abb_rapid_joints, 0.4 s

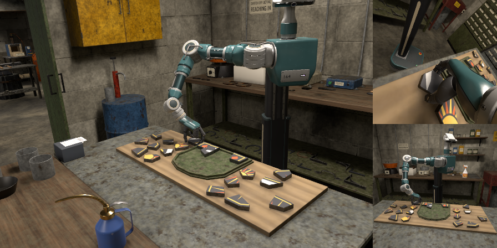R joints 79 127 -131 96 133 -61 -136, 40 -480 36, 0 0 -100, 27 96 0, 68, tips 15 5 125, 23 90 126, 7 87 125, -10 40 66, -21 39 60. Torso joints 772. Base. Camera 1536 -539 636, -95 2 -32, 4 100 -6
MoveAbsJ [79.1,127.2,-130.7,96.1,133.3,-61.0,-135.8], vmax, fine, tool0;
g_MoveTo 68.5;
Set_thumb [15.2,5.0,124.6];
Set_index [23.3,89.6,125.5];
Set_middle [6.6,87.5,125.5];
Set_ring [-9.7,40.0,66.0];
Set_little [-21.0,38.8,59.5];
Set_torso [772.4];
Set_base [0.0,0.0,0.0];

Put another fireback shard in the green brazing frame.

MoveAbsJ [79.1,127.3,-130.6,96.2,133.2,-61.1,-135.8], vmax, fine, tool0;
g_MoveTo 44.0;
Set_thumb [17.1,41.9,118.8];
Set_index [22.5,69.3,124.6];
Set_middle [5.7,67.9,121.6];
Set_ring [-9.7,40.0,63.0];
Set_little [-21.0,38.8,56.5];
